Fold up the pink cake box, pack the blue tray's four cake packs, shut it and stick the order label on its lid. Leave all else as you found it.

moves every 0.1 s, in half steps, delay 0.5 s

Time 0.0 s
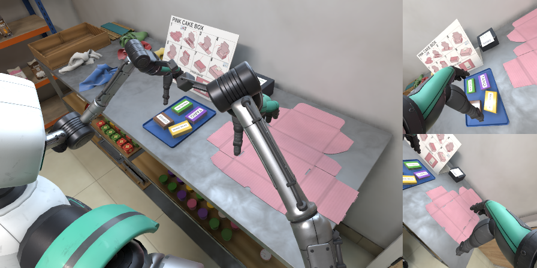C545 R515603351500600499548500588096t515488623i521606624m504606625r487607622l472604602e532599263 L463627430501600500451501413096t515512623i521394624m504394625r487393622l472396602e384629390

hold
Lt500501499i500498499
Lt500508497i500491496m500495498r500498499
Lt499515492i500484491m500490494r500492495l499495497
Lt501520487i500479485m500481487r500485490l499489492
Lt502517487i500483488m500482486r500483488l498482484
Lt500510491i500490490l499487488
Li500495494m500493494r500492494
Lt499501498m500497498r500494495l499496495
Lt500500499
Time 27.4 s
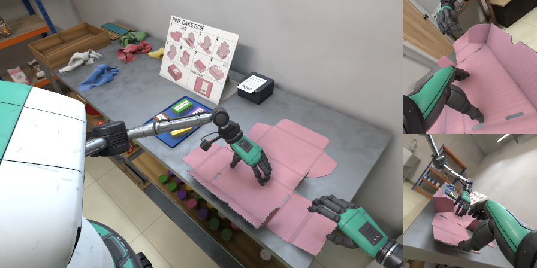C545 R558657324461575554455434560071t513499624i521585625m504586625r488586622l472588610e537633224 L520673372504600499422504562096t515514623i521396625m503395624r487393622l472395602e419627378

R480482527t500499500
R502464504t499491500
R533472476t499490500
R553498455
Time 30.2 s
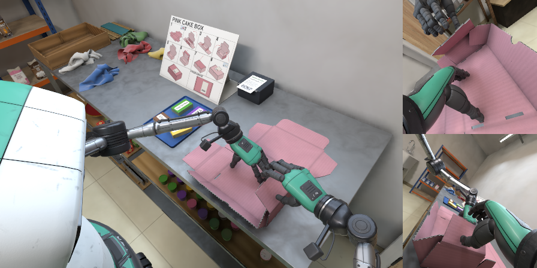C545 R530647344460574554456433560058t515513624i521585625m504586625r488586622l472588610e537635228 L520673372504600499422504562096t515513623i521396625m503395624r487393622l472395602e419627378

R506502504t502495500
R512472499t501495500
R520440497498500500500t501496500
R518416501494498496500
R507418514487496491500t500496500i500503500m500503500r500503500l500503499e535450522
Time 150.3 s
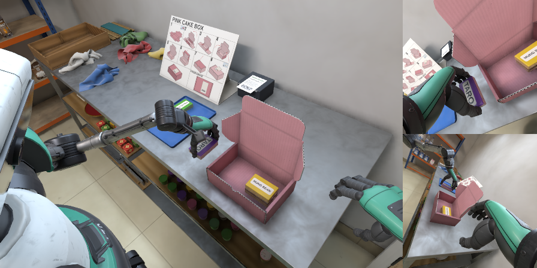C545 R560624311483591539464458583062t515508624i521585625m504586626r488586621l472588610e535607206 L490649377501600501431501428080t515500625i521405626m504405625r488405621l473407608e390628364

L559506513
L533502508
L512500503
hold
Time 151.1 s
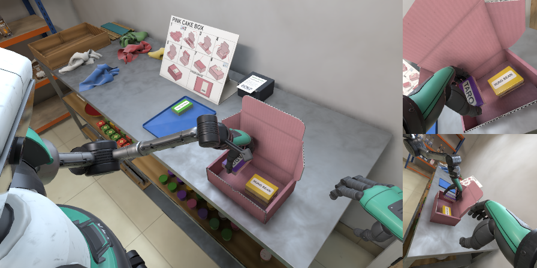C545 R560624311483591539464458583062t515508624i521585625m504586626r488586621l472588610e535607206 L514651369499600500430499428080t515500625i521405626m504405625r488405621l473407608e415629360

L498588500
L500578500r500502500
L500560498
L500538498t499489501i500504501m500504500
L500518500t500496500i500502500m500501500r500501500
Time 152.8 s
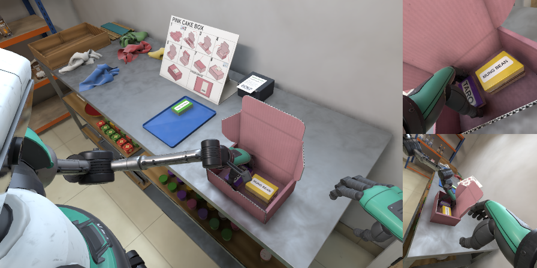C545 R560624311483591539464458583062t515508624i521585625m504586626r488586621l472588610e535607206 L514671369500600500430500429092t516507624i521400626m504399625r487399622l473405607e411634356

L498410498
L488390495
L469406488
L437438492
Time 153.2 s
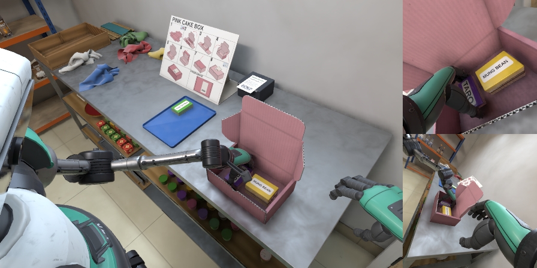C545 R560624311483591539464458583062t515508624i521585625m504586626r488586621l472588610e535607206 L514671369500600500430500428093t515508624i521399626m504399625r487399622l473401605e411634356

L410470501
L400490530
L407496555
L422500579e413472525
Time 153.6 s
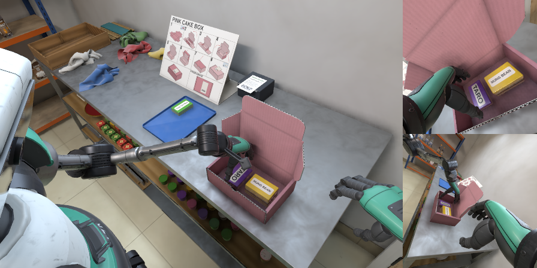C545 R560624311483591539464458583062t515508624i521585625m504586626r488586621l472588610e535607206 L511653368500600500430500428093t515508624i521399626m504399625r487399622l473401605e412630360

L439502590
L454502601
L460502604
L462500608500502500500
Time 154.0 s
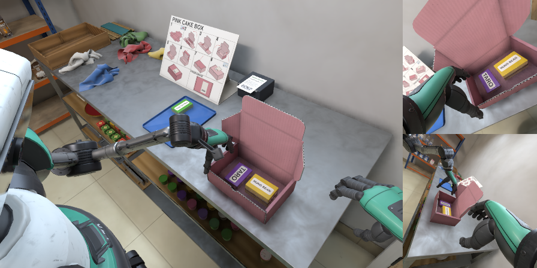C545 R560624311483591539464458583062t515508624i521585625m504586626r488586621l472588610e535607206 L491649376501600500430500428093t515508624i521399626m504399625r487399622l473401605e395629363

L462500610
L464502612
L464502610
L464502610
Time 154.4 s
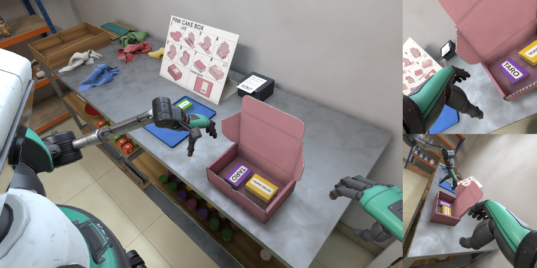C545 R560624311483591539464458583062t515508624i521585625m504586626r488586621l472588610e535608206 L482650396500600500430500429093t515508624i521399626m504399625r487399622l473401605e383623367

L462500610
L462502610
L462502610
L464502610
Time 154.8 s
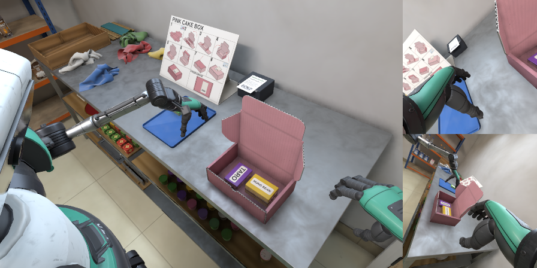C545 R560624311483591539464458583062t515508624i521585625m504586626r488586621l472588610e535607206 L476651416500600499429499429093t515508624i521399626m504399625r487399622l473401605e380618370

L464502608
L468502602
L471502590502502500500
L481500561
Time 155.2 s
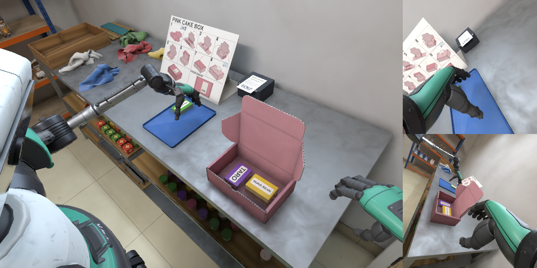C545 R560624311483591539464458583062t515508624i521585625m504586626r488586621l472588610e535607206 L468651442500600499429499429093t515508624i521399626m504399625r487399622l473401605e383615374

L490500533502500500500
L497500512
hold
hold
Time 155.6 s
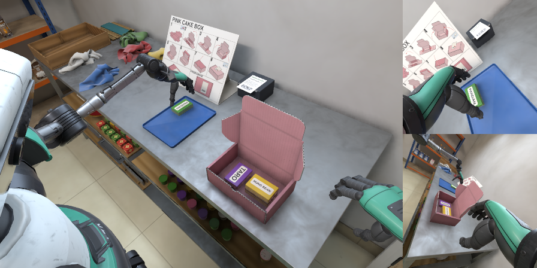C545 R560624311483591539464458583062t515508624i521585625m504586626r488586621l472588610e535607206 L462652460500600499429499430093t515508624i521399626m504399625r487399622l473401605e392609378

hold
L500536500
L500568500
L502576498
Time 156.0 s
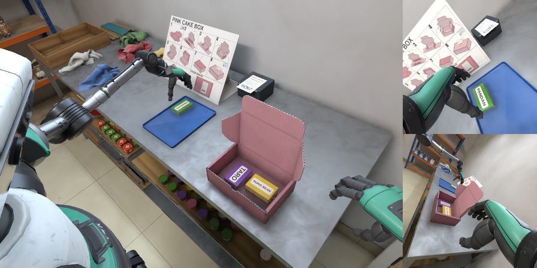C545 R560624311483591539464458583062t515508624i521585625m504586626r488586621l472588610e535607206 L461652465500600500429500430093t515508624i521399626m504399625r487399622l473401605e395608380

L502558500
L500548500
L500540500t500497500i500502500m500503500r501502500l499503502
L500524500t500495500i500508500m500505500r501508500l499505502
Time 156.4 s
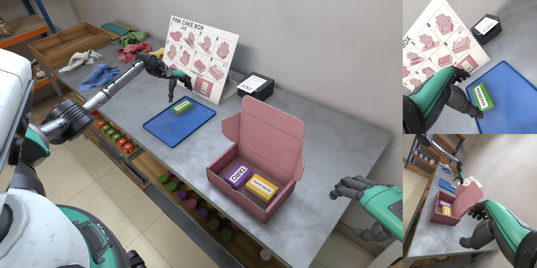C545 R560624311483591539464458583062t515508624i521585625m504586626r488586621l472588610e535607206 L461661465500600500429500430093t515508624i521399626m504399625r487399622l473401605e396609379

L502510500i500504500m500505500r500504500
Lt500496500i500503499m500505500r500504500
Lt499500500i500498500m500505500r500504500
Lt500494501i500502500m500501500r500505500l500501501
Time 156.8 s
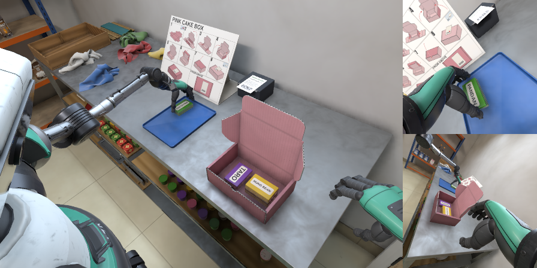C545 R560624311483591539464458583062t515508624i521585625m504586626r488586621l472588610e535607206 L461670465500600500429500430090t515506625i521401626m504401625r487400622l472403606e400611378

Lt500488501i500505501m500501500r500501500
L498494500t500482502i500508501m500502500r500501500
L498464498t500484501
L500432498i500508501m500505500l500501500
L504418494
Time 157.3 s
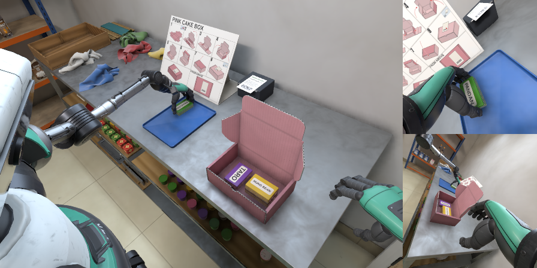C545 R560624311483591539464458583062t515508624i521585625m504586626r488586621l472588610e535607206 L461671465500600500429500430084t515504624i521404626m504406625r488406622l472406607e400612377

L505426484e470486506
L514444459t499486501e460498498
L522462433e451510491
L529482410
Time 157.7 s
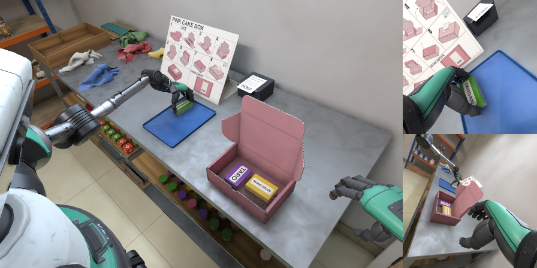C545 R560624311483591539464458583062t515508624i521585625m504586626r488586621l472588610e535607206 L461667465500600500429500430081t516500625i521405626m504405625r487405622l472408608e397611378

L532490400
L534496396
L534496394
L534496394
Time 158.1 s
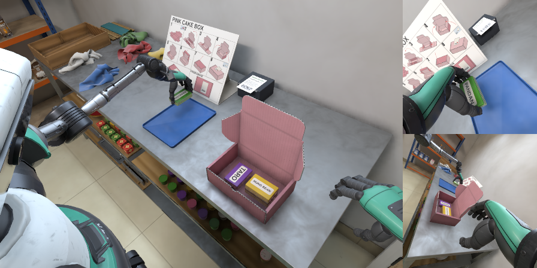C545 R560624311483591539464458583062t515508624i521585625m504586626r488586621l472588610e535607206 L463653457500600501429500430080t515501625i521405626m504405625r487405622l472408608e390611378

L534496394498498500500
L534496396
L534496396
L536496394
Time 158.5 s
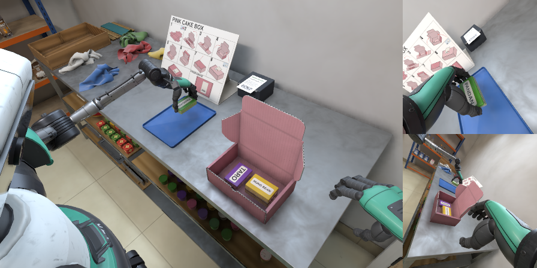C545 R560624311483591539464458583062t515508624i521585625m504586626r488586621l472588610e535608206 L470651436500600501429501430080t515501625i521405626m504405625r487405622l472408608e381615374

L534498394
L534496396
L534496398
L536496400
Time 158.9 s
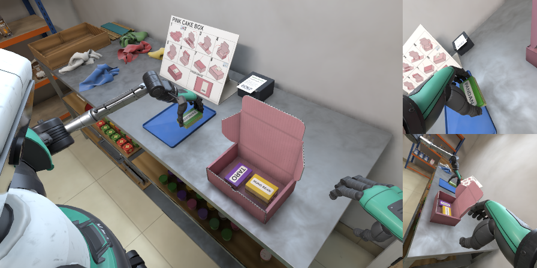C545 R560624311483591539464458583062t515508624i521585625m504586626r488586621l472588610e535608206 L476650415500600501430501429080t515501625i521405626m504405625r487405622l472408608e379618370

L539498406
L551498411500500502500
L563500414
L576502428e585516483
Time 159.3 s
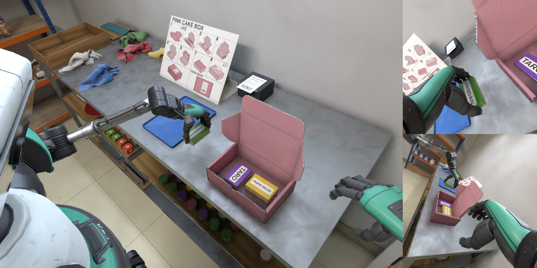C545 R560624311483591539464458583062t515508624i521585625m504586626r488586621l472588610e535607206 L483649393500600500430501429080t515501625i521405626m504405625r487405622l472408608e383623367

L583504447e587508485
L587506479e586500489
L582508503e576494492
L559504515500500498500
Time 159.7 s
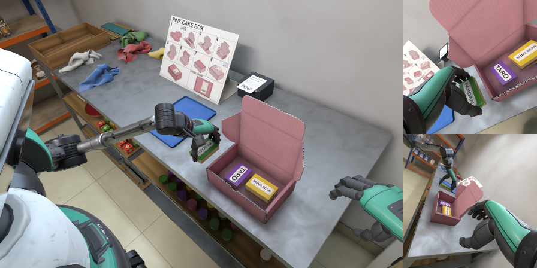C545 R560624311483591539464458583062t515508624i521585625m504586626r488586621l472588610e535607206 L493649375500600500430500429080t515501625i521405626m504405625r487405622l472408608e394629364

L533500510
L510500505
hold
hold
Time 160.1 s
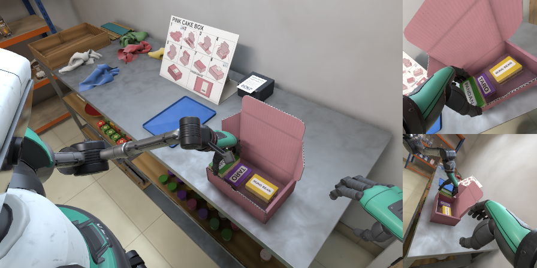C545 R560624311483591539464458583062t515508624i521585625m504586626r488586621l472588610e535608206 L508650368499600500430499429080t515501625i521406626m504405625r487405622l472408608e412629361

hold
L500544500
L498582500500498500500
L498584500
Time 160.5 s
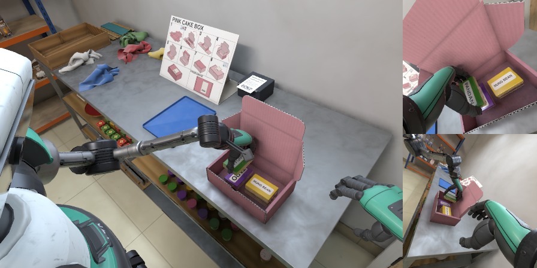C545 R560624311483591539464458583062t515508624i521585625m504586626r488586621l472588610e535607206 L514651369500600500430500429080t515501625i521406626m504405625r487405622l472408608e415629360

L498552500t499490500i499506500m501504500l500501501
L500524500t500497500i500502500m500501500r500501500l500500501
L498508500t500501500i500499500m500499500r500499500l500499500
Li500498500m500498500r500498500
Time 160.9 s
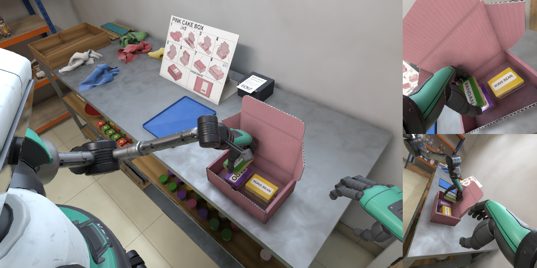C545 R560624311483591539464458583062t515508624i521585625m504586626r488586621l472588610e535607206 L514659369500600500430500428080t515501625i521406626m504405625r487405622l472408608e413631359

Lt500501500i500498500m500498500r500497500l500497499
Lt500502500i500498500m500497500r500497500l500497499
L500500500t500504500i500497500m500496500r500496500l500496498
Lm500496500r500496500l500496498
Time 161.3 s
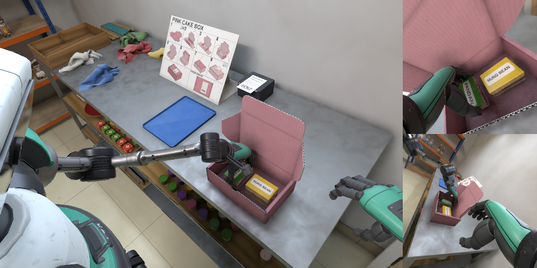C545 R560624311483591539464458583062t515508624i521585625m504586626r488586621l472588610e535607206 L514665370500600500430500428082t515502624i521405625m504405625r487405622l472409609e412632357

Li500498500l500494497
hold
Li500499500l499494497
Lt500501500
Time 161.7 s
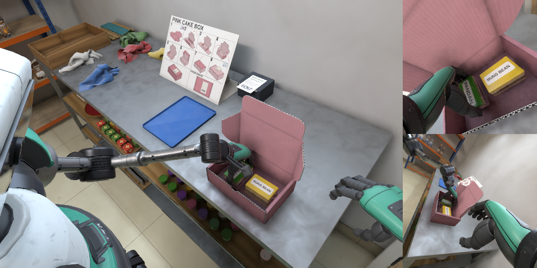C545 R560624311483591539464458583062t515508624i521585625m504586626r488586621l472588610e535607206 L514666370500600500430500428087t515504624i521402625m504402625r487402622l472406607e412632357

hold
hold
hold
L500460500
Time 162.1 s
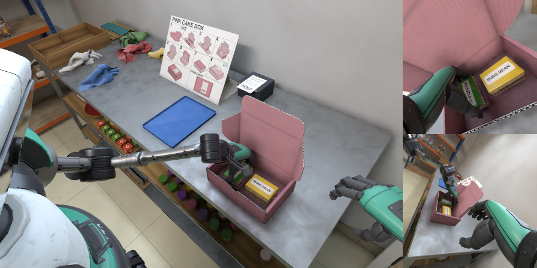C545 R560624311483591539464458583062t515508624i521585625m504586626r488586621l472588610e535607206 L514666370500600500430500428094t515508624i521399625m504399625r487398622l472402606e412632357

L500420498t500498500i500503500m500503500r500503500l500501501
L496396494502502498500t500495500i500505500m500505500r500505500e515476523
L487400487504504498500
L475406479508508492500t500498500i500501500m500501500
L464412472511512487500t500493501i500504500m500503500
L456416466515514483500t500499500i500501500m500501500
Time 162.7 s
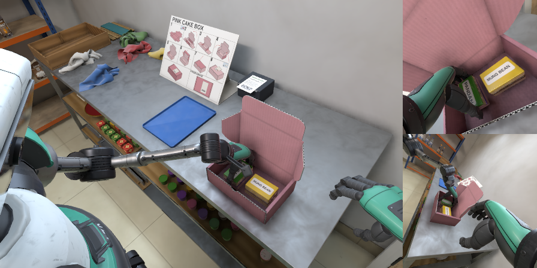C545 R560624311483591539464458583062t515508624i521585625m504586626r488586621l472588610e535607206 L514661370500600500431500428094t515508624i521399625m504399625r487398622l472402605e413631358

L454418465515516483500i500499500
L456424464515516483500i500498500
L462432470513514485500
L473452480509510489500
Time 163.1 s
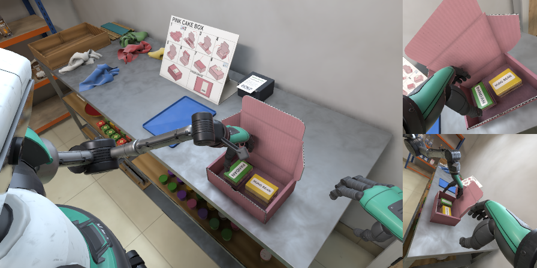C545 R560624311483591539464458583062t515508624i521585625m504586626r488586621l472588610e535607206 L511641367505600504428506431085t515503624i521404625m504403625r487403622l472403606e411628362

L485474489
L494490494502502500500
hold
L500500500500500500500
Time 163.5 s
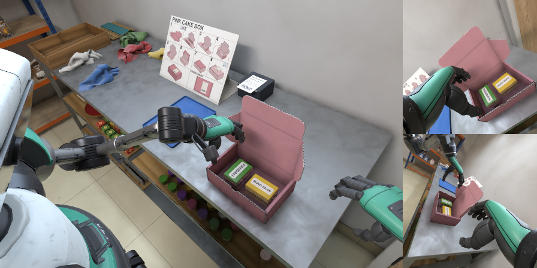C545 R560624311483591539464458583062t515508624i521585625m504586626r488586621l472588610e535607206 L501623360520597514423525441083t515502624i521404625m504404625r487403622l472403606e404627365

hold
R500500500
R500512500500500502500e495528510 L502510500e504518494
R500530500e491562519 L502528500e511550481
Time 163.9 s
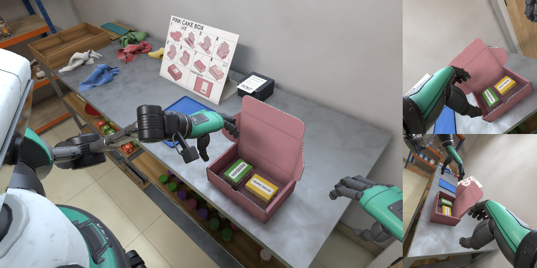C545 R560624311483591539464458583062t515508624i521585625m504586626r488586621l472588610e535607206 L499620358522596516422527444083t515502624i521404625m504404625r487403622l472403606e403627366

R500550500498500502500e489584523 L502548500e512576473
R500556502e489586521 L502556502e512582471
R500554502e489582521 L500554500500500500500e510578471
R500546500e493574516 L498546498e514574473
R500532498e497566514 L498534498e523570477
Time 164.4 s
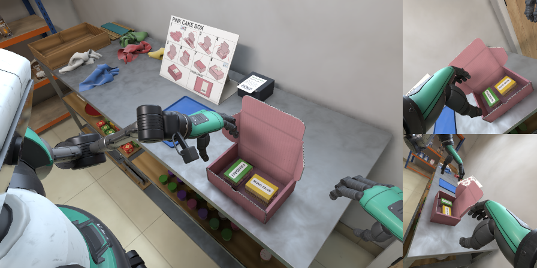C545 R560626311482590539464457583062t515508624i521585625m504586626r488586621l472588610e534613208 L499621358522596516422527444083t515502624i521404625m504404625r487403622l472403606e403631364

R498516498e501554514 L500518498e531558480
Re499532512 L500502498e523532483
Le510510491
R500496498
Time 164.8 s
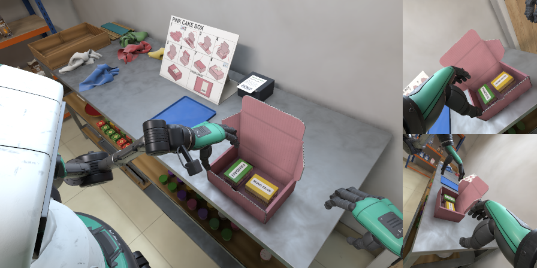C545 R560637312482591538464458583062t515508624i521585625m504586626r488586621l472588610e532630212 L500633358522596516422527444083t515502624i521404625m504404625r487403622l472403606e406647358

R498502498500500500500
hold
L506496506506500494500t500506500i500494500m500494500r500495500l500496498
L517484511513502481500t500510499i500491499m500489500r500490500l500492496
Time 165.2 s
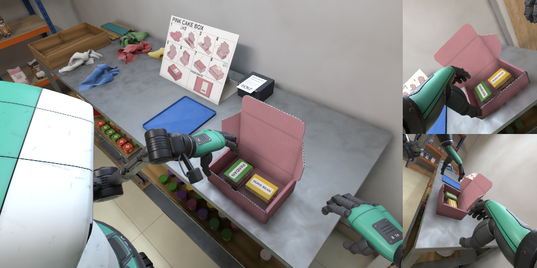C545 R560640312482591539464457583062t515508624i521585625m504586626r488586621l472588610e532637214 L500635358522596516422527443083t515502624i521404625m504404625r487403622l472403606e410655355

L523474515518502473500i500492499
L523472517522502469500
L525472517522502469500
L525472517522502469500
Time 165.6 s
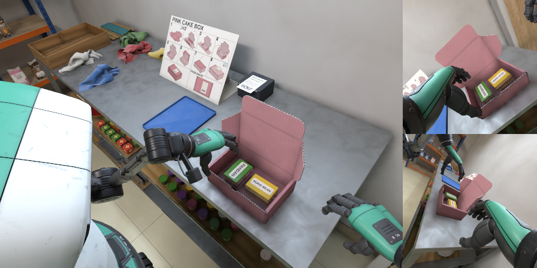C545 R560640311482590539464457583062t515508624i521585625m504586626r488586621l472588610e531637214 L499636358522596516422528444083t515502624i521404626m504404625r487403622l472403606e410654355

L527472516522502469500
L527472516522502469500
L527472518522502469500
L525474519520502469500
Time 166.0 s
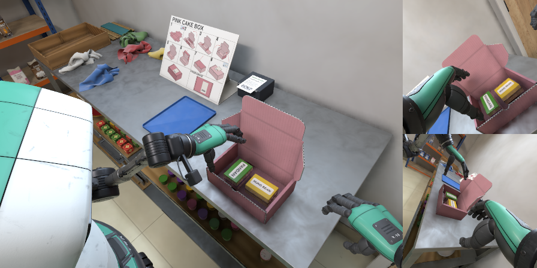C545 R560640311482590539464457583062t515508624i521585625m504586626r488586621l472588610e531637214 L505630362540587528429549450096t515512623i521396625m504394625r487393622l472395602e404655355

L525474519520502469500
L527474518522500467500e493506488
L529474520520500469500e501506486
L533478524518502473500e511508485
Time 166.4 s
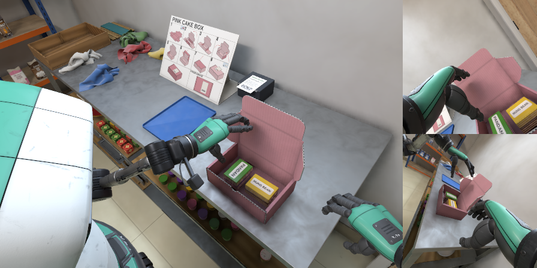C545 R560640311482590539464457583062t515508624i521585625m504586626r488586621l472588610e531637214 L511623366558571540441570459096t515512623i521396625m504394625r487393622l472395602e400655355

L540486536515502481500
L549496551507500490500
L547500551502500494500
L532502534
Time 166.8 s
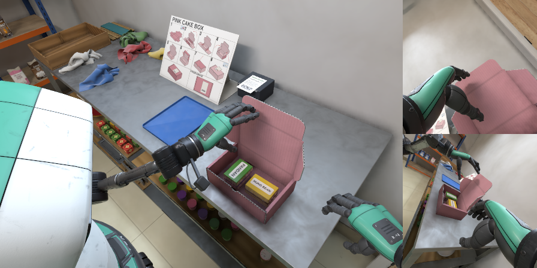C545 R560640311482591539464457583062t515508624i521585625m504586626r488586621l472588610e531637214 L517617370571550549459586471096t515512623i521396625m504394625r487393622l472395602e398656352

L515500515
L504498506502500500500
hold
L498500500
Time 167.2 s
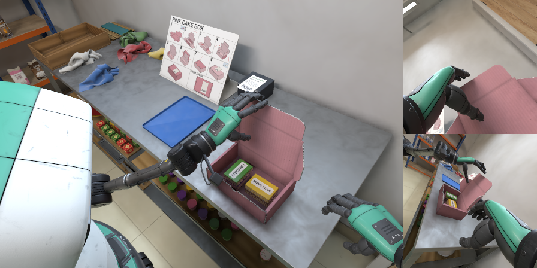C545 R560640311482591539464457583062t515508624i521585625m504586626r488586621l472588610e531637214 L527615379577538552469593479096t515512623i521396625m504394625r487393622l472395602e405656352

hold
L498508500
L498522498
L498530498
